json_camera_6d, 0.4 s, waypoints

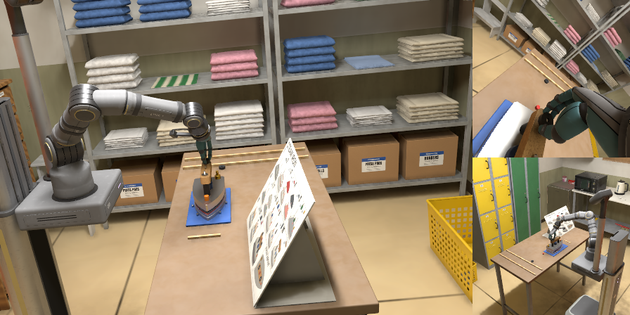R -103 6 1600, 9 93 35, 24 -36 90, 18, tips 12 23 104, 21 52 105, 5 54 104. Base. Camera 728, -9 -93 -36
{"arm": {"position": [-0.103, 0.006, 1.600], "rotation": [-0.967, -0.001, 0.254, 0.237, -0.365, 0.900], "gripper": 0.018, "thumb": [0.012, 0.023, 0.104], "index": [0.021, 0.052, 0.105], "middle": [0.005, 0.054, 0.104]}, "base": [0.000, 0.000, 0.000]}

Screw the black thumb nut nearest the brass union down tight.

{"arm": {"position": [-0.104, 0.007, 1.599], "rotation": [-0.387, -0.299, 0.872, 0.918, -0.215, 0.334], "gripper": 0.002, "thumb": [0.016, 0.049, 0.094], "index": [0.018, 0.040, 0.101], "middle": [0.005, 0.044, 0.100]}, "base": [0.000, 0.000, 0.000]}
